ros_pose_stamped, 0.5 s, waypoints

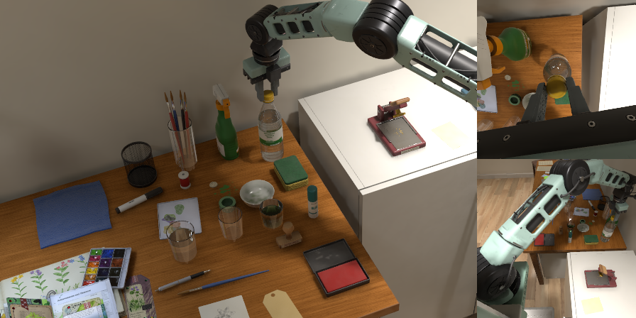R 632 -674 968, 2 -10 -99, -99 -16 0, 30. Camera 1122 868 2241, -18 -71 -68, -94 33 -10
pose: {position: {x: 0.6322, y: -0.6735, z: 0.9677}, orientation: {x: 0.759, y: -0.649, z: 0.040, w: 0.034}}
gripper: {position: 0.0304}

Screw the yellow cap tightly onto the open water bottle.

pose: {position: {x: 0.6324, y: -0.6729, z: 0.9618}, orientation: {x: 0.332, y: -0.942, z: 0.017, w: 0.051}}
gripper: {position: 0.0008}
